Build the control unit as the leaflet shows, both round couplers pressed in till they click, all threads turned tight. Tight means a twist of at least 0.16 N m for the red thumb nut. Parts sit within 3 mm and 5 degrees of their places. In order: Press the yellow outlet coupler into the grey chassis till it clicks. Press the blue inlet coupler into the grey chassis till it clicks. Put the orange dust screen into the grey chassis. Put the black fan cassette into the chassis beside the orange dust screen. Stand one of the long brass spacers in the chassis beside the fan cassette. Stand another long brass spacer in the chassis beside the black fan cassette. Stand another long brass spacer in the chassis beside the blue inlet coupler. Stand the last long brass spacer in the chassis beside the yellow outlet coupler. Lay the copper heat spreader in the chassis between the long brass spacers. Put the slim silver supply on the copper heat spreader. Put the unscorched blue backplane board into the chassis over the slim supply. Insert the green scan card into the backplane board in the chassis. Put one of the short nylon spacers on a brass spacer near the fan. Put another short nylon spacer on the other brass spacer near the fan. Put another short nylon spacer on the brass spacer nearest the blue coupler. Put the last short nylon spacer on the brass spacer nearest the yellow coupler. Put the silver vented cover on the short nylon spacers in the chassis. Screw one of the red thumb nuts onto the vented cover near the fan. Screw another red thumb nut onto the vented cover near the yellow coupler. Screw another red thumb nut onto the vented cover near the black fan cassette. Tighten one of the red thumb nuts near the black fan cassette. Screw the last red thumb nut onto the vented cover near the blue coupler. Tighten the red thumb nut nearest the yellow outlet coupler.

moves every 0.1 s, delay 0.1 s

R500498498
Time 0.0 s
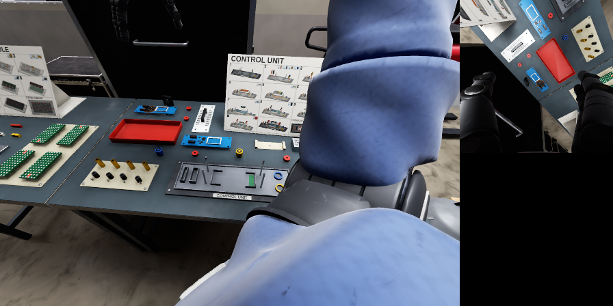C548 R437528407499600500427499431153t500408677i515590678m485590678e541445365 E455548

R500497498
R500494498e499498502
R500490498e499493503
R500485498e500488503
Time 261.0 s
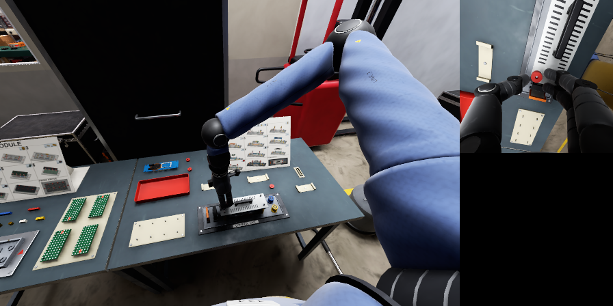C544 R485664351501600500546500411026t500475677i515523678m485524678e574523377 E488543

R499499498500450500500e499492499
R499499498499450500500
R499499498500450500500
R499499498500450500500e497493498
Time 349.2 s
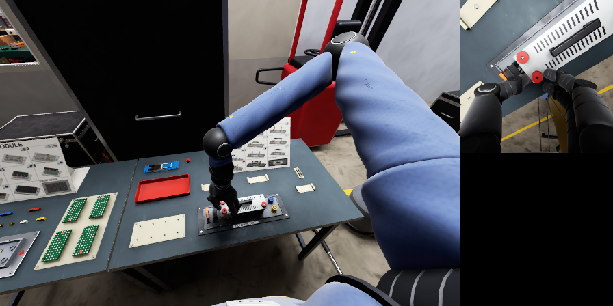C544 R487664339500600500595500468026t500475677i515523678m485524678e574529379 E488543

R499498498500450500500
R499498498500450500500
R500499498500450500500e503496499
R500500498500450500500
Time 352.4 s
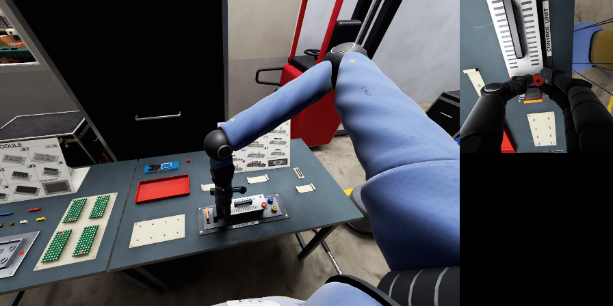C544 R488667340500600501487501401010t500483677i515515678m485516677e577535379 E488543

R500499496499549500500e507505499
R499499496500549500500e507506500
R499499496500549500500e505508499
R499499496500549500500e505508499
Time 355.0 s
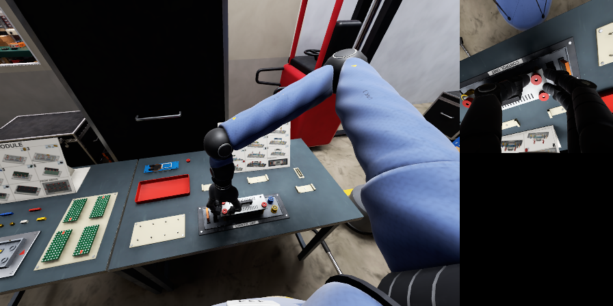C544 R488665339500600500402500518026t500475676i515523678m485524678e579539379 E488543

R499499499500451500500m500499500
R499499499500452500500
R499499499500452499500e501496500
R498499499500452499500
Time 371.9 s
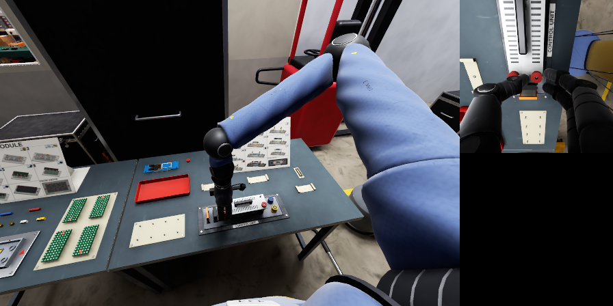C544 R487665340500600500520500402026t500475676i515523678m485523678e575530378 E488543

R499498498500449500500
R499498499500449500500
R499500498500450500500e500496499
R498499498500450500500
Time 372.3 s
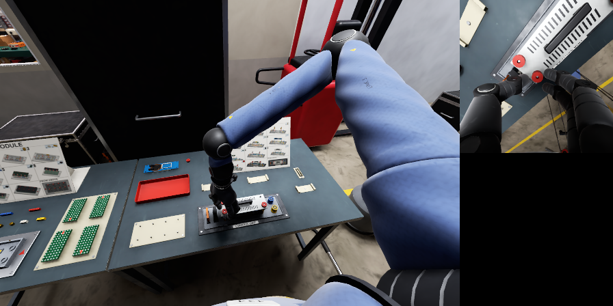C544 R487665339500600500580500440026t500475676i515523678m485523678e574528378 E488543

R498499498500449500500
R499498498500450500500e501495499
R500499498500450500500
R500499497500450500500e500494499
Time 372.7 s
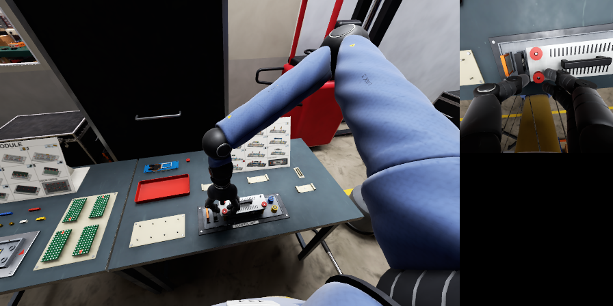C544 R487665339500600500598500519026t500475676i515523678m485523678e571525378 E488543

R500499497500450500500
R499500498500451500500
R500502499500451500500e500499499
R500504499500452500500t500504500i500496500m500496500
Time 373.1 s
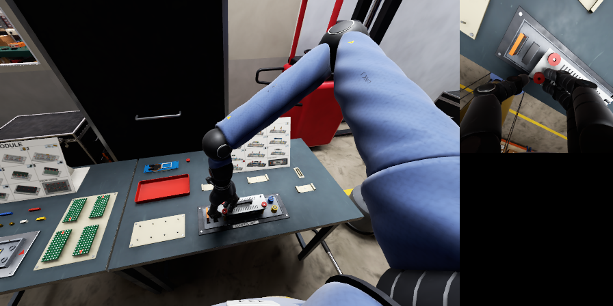C544 R487665339500600500568500573026t500475676i515523678m485523678e570523378 E488543

R500503498500452500500e501498500
R500503497500452500500t500504500i500496500m500496500
R500501498500453500500t500504500i500496500m500496500e500497499
R500500499500462500500t500504500i500496500m500501500
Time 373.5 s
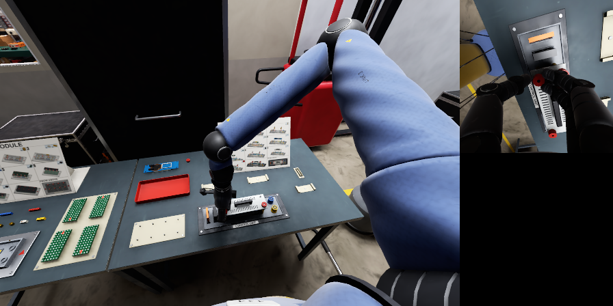C544 R487667338500600500505500600018t500479676i515519678m485520678e569522378 E488543

R499499499500495500500t500504500i500496500
R498499498500528500500t500504500i500501500e505504501
R497499499500545500500t500503499i500497499m500496499
R498499499500549500500t500510495i500491496m500488496
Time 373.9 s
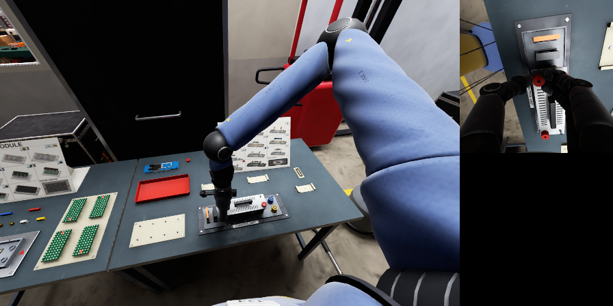C544 R487667338500600500510500600014t500483677i515517678m485521678e569522378 E488543

R498499499500550500500t500518491i500485494m500482494e506507500
R498499499500550500500t500519491i500484494m500482494
R498498499500551500500
R499498499500550500500e507506500
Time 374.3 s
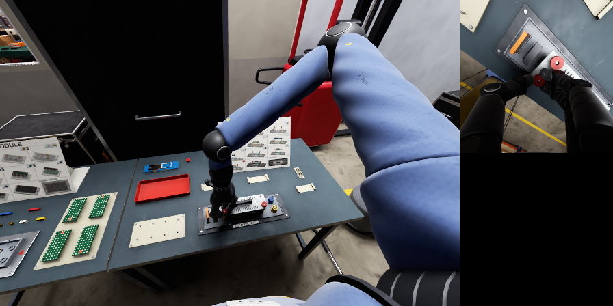C544 R487667339500600500573500568009t500485675i515515677m485518678e570524378 E488543

R499499499501551500500m500483493
R499498498501551500500
R499498498500551500500e508507500
R500499498500550500500
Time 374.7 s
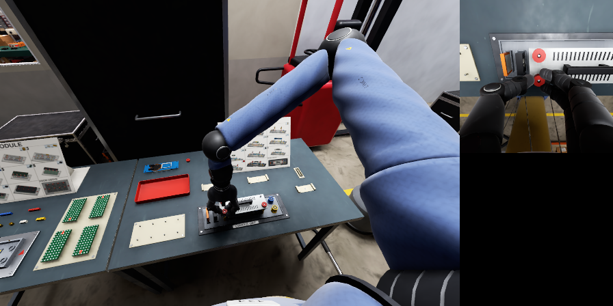C544 R487667339500600501600500501009t500485675i515515677m485518677e571527378 E488543

R500498497500550500500e508506500
R499498497500550500500
R499498497500551500500e507507500
R499498496500550500500
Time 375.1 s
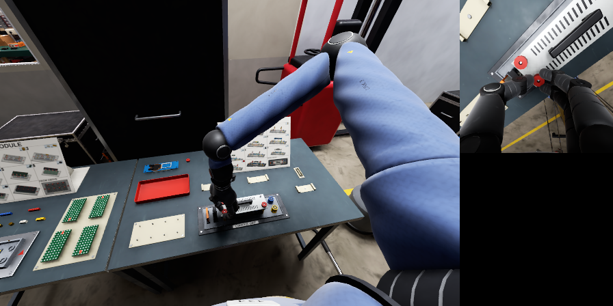C544 R487667340500600500575500434009t500484676i515515677m485517677e573529378 E488543

R499498496500550501500e507507499
R499498496500551501500e508506499
R498498496500550500500t500520491m500486495e506507500
R498498496500551500500e507508500
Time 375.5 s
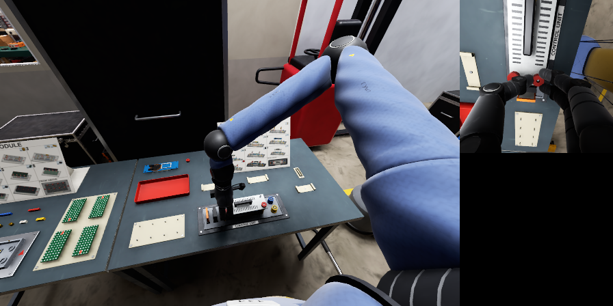C544 R488667340500600501503501400009t500483676i515513677m485516677e575532378 E488543

R498498496500550500500e507507500
R498498496500549501500e507507499
R497498496500549501500e509507500
R497498496500549500500i500488495e506507500
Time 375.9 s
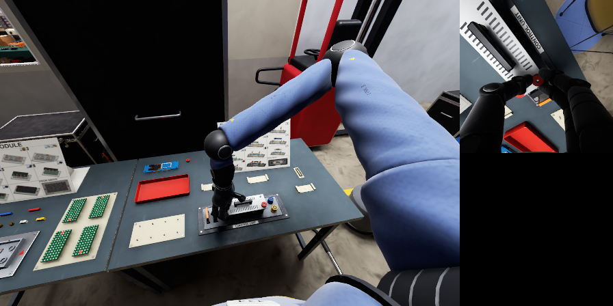C544 R488667340500600501443500418009t500483676i515513677m485516677e576534379 E488543

R497498497500548500500e506506500
R497498497500548500500
R497498497500548501500e507507499
R497498497500549501500
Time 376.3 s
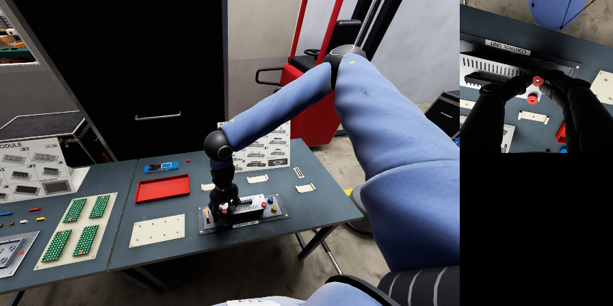C544 R488667339500600500403501474009t500483676i515513677m485516677e577537379 E488543

R497498497500549501500e507506499
R497498497500549500500
R497498497500548500500e506504500
R497498497500547501500
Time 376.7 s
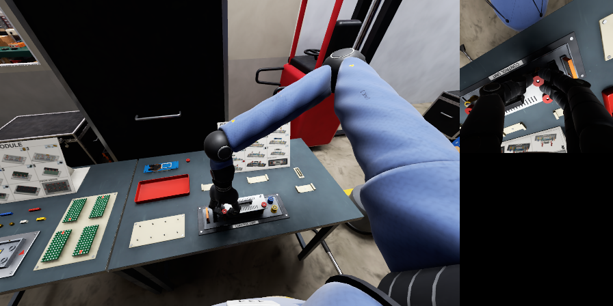C544 R488667339500600500410500543009t500483676i515513677m485517678e577539379 E488543

R497498498500544501500
R497498498500530500500t500521490i500491496m500483493
hold
Rt500521490i500491496m500480492
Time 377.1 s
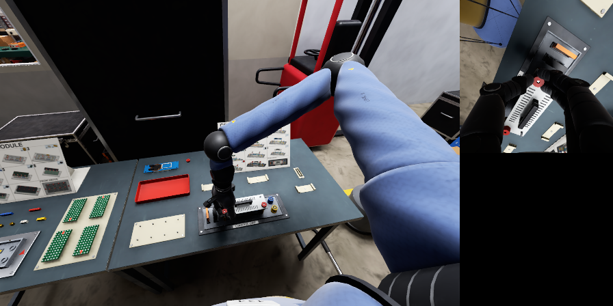C544 R487667338500600500443500582008t500484676i515510676m485520678e578541379 E488543

R499499500
Rt500517493i500495498m500483494
Rt500507497i500498499m500493498
Rt500499500i500501500m500501500
Rt500498500i500502500m500502500
Rt500497500i500503500m500504500
R500499499500500500500t500497500i500505500m500505500
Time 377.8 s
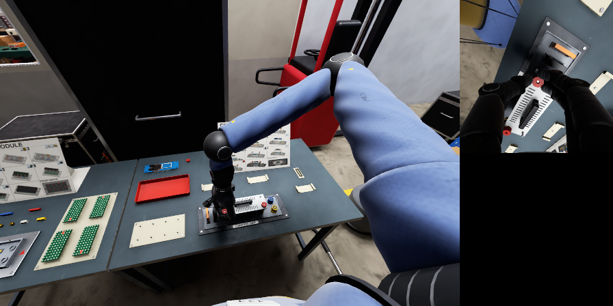C544 R488667338500600500443500582012t500481676i515511676m485520678e578541379 E488543

Rt500497499i500505500m500506500
Ri500504500m500506500
R499499500t500499500i500503500m500507501
Ri500501500e502498499
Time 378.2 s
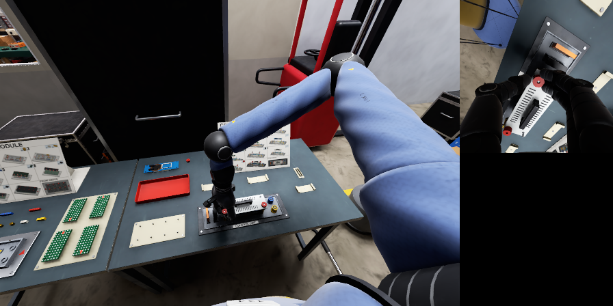C544 R488667338500600500443500582018t500478675i515516676m485522677e578542379 E488543

Rm500508502
R499494500500498500500i500499500
R499489500500495500500m500509502
R499489500500483500500m500508502
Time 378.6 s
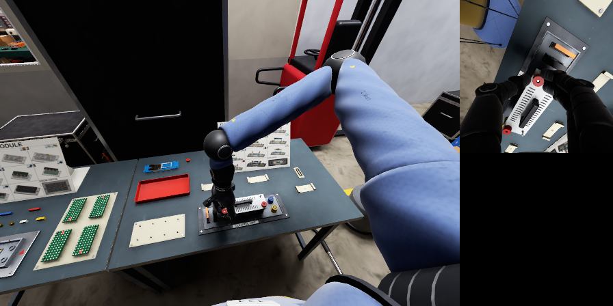C544 R488666339500600500442500581021t500478676i515516676m485525678e578540379 E488543

R499493499500470500500m500503501e502493498
R499496499500459500500i500503501m500498500e503492499
R499497499500455500500t500499501i500506502m500494499
R499497500500453500500m500492499
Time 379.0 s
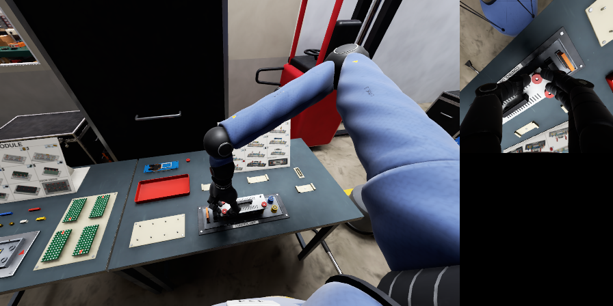C544 R488664339499600500412499547023t500478676i515517676m485529679e578536379 E488543

R499498500500453499500t500501500i500502501m500497499e500497499
R499498500500453500500t500500499i500501501m500496500
R499498499500453500500t500499500e502494499
R499498499500452500500t500499500m500498500
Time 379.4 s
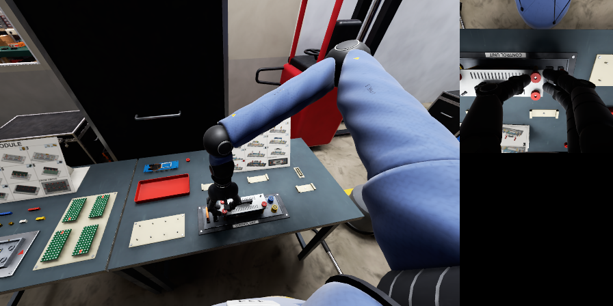C544 R487662339499600500402499481022t500478676i515521678m485523678e578534378 E488543

R498498499501452500500
R499499499500453500500e502497499
R499498499500453500500
R499498499500453500500
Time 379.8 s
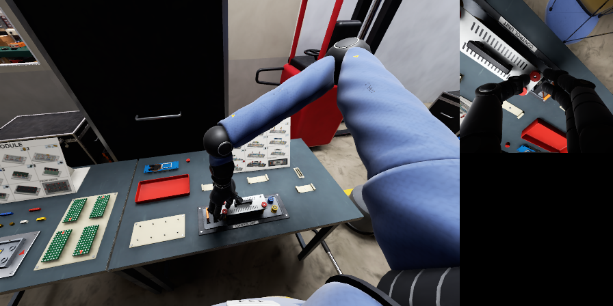C544 R487663339500600500438500422022t500477676i515521678m485522678e577533378 E488543

R499499499500453500500e502496499
R499499500500453500500
R499499499501453500500
R499499499501456500500e500496499
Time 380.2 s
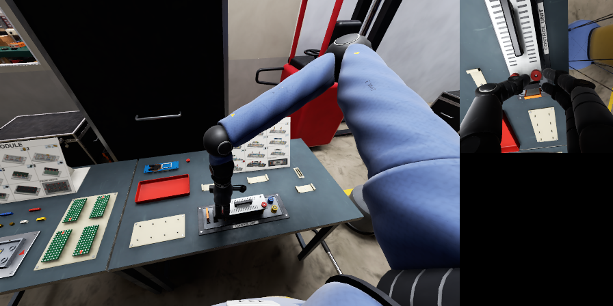C544 R487663340500600500501500400022t500477676i515521678m485522678e576530378 E488543

R499499499500461500500
R499498499500469500500
R499498499500476500500
R499499499500482500500
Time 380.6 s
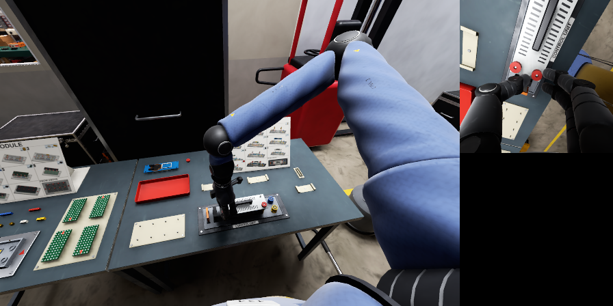C544 R487663340499600500551500414022t500477676i515521678m485522678e576529378 E488543

R499499499500486500500
R499499499500492500500
hold
hold
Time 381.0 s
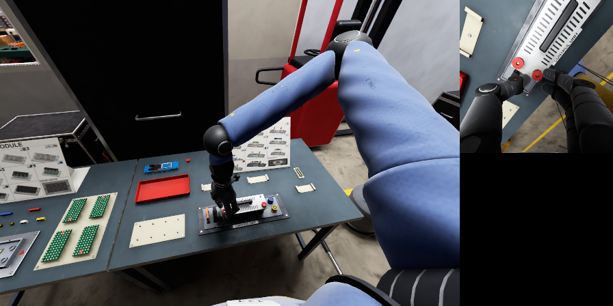C544 R487663340499600500565500424022t500477676i515521678m485522678e576529378 E488543

hold
R500501499501500499500
R500503500
R499505500
R499505500t500501500m500499500e502503500
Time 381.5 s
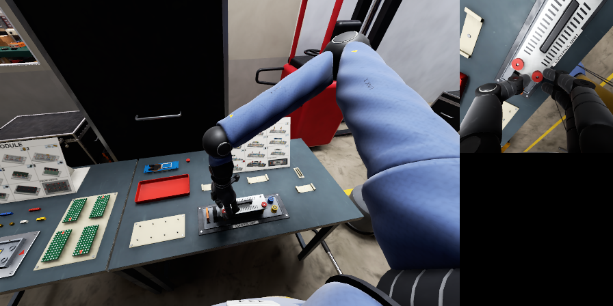C544 R487664340500600500565500424022t500477676i515521678m485522678e575529378 E488543

R499505500
R499504499
R500504499
R500504499
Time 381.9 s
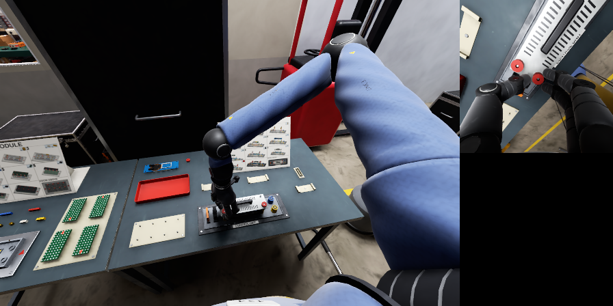C544 R487666340500600500565500424021t500478676i515521678m485521678e574530379 E488543

R499504499
hold
hold
Rt500504500i500495500m500495500
hold
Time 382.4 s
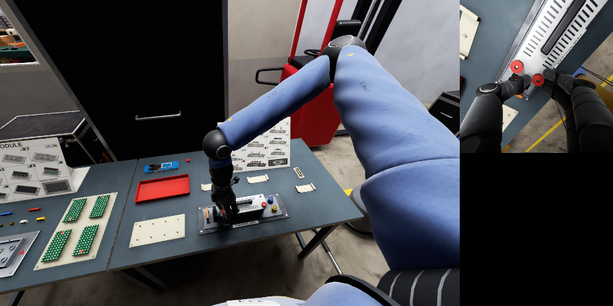C544 R487667340500600500565500424021t500478676i515521678m485521678e574531379 E488543

Rt500504500i500495500m500495500
Rt500499500i500499499m500499499
Rt500506498i500494498m500494498
Rt500514494i500488495m500488495
Rt500521490i500483493m500482492
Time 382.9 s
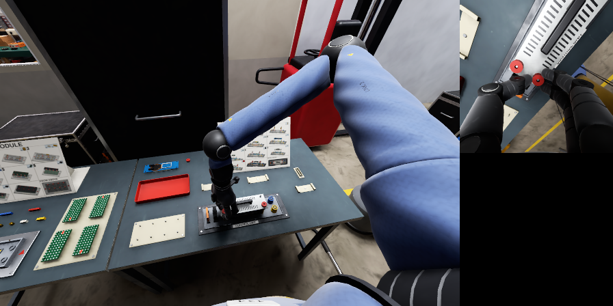C544 R487667340500600501565500424015t500481676i515519678m485518678e574531379 E488543

Rt500520491m500483493
Rm500483493
hold
R499499499500505500500
R500499500500515500500
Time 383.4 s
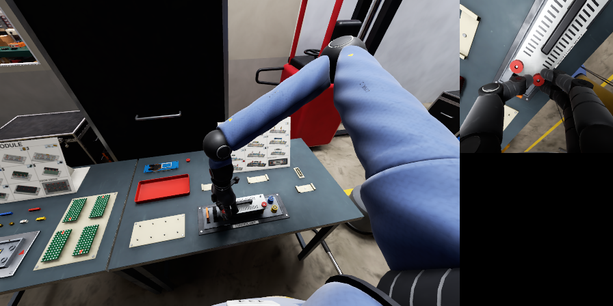C544 R487667340500600500563500423011t500483675i515517677m485517678e574532379 E488543

R500499500500524500500
R500499500501531500500e505502500
R500499499501535500500
R499499499501536500500t500518492i500488495m500480492
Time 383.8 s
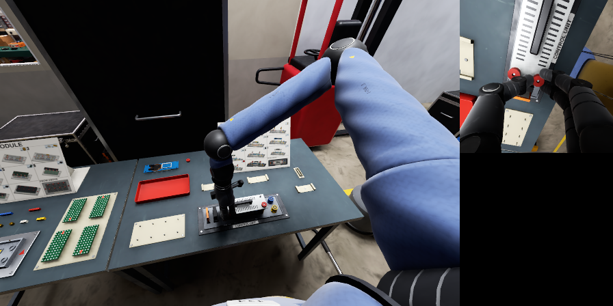C544 R488668341500600500527500404010t500484675i515514676m485519679e575533379 E488543

R499499499501536500500
R499499498501537500500i500490496m500477490e506505500
R499499499500493500500i500491497m500477491
hold
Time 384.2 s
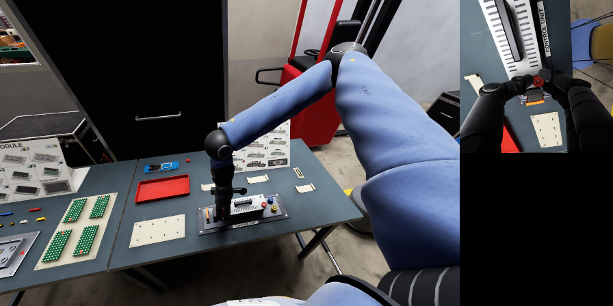C544 R488668340500600500487500401012t500483675i515513676m485523680e576535379 E488543

Rm500473489
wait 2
Rt500512495i500493497m500482493
Rt500504498i500498499m500495498
Rt500499500i500501500m500501500
Rt500498500i500502500m500503500
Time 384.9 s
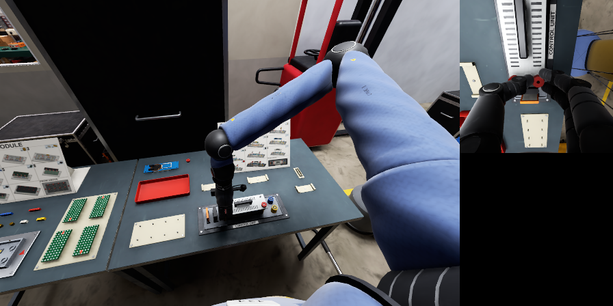C544 R488668341500600499508499400012t500483675i515514677m485521679e577535379 E488543

Rt500497500i500503500m500504500
Rt500497500i500503500m500504500
Rt500497500i500503500
Rt500497500
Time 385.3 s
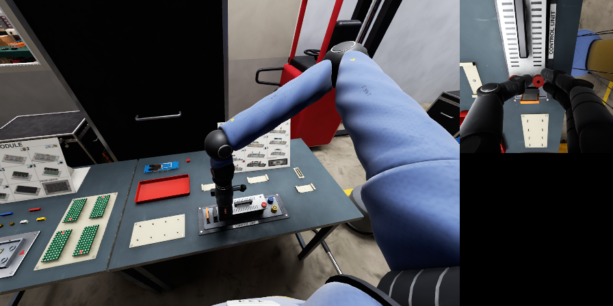C544 R488668341500600500508500400018t500481675i515518677m485525679e577535379 E488543

R499498499
R499492499
R499487500500497500500t500496502i500502501m500496499
R498487503500485500500i500503501
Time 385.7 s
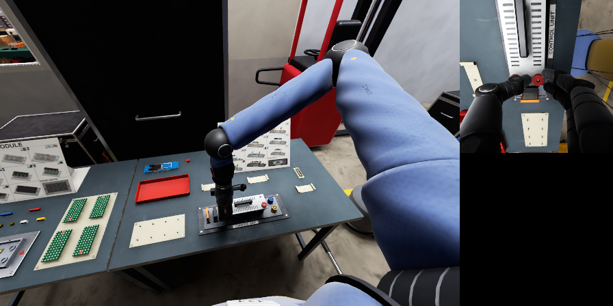C544 R488666341500600500509500400021t500479675i515519677m485526679e577534379 E488543

R496490507500472499500t500499501e502488499
R495494510500463499500e499489499
R494497511500458499500e498491499
R495499511500456500500e499494498
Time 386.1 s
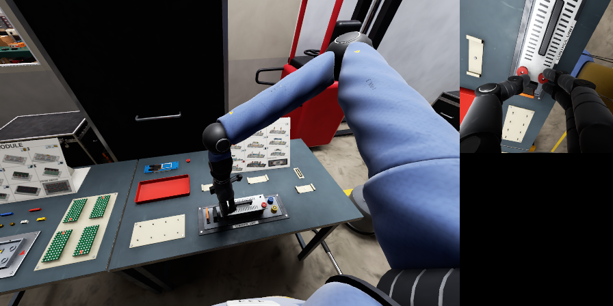C544 R487663344501600500549499413023t500477676i515521678m485522678e576529378 E488543

R495498511500456500500
R496498510500460500500
R496499508500465500500
R496499507500472500500
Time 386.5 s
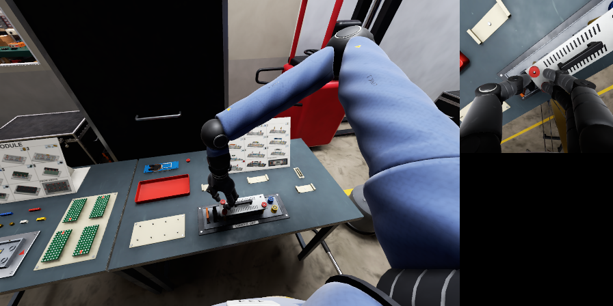C544 R486663349501600500590499456023t500477676i515521678m485522678e575526378 E488543

R497499505500479500500e500495499
R498499503500485500500e500495499
R498498501501491500500
R499498500
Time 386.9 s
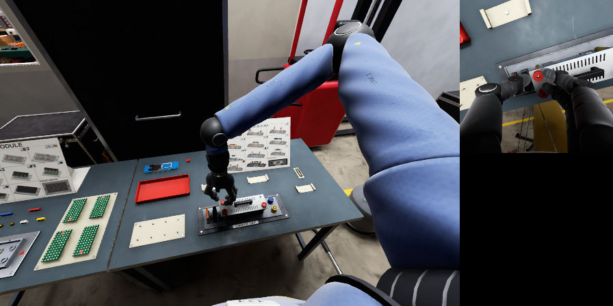C544 R485663352501600501599499485023t500477676i515521678m485522678e574524378 E488543

R499499499500499500500
R499499499
hold
R500499499
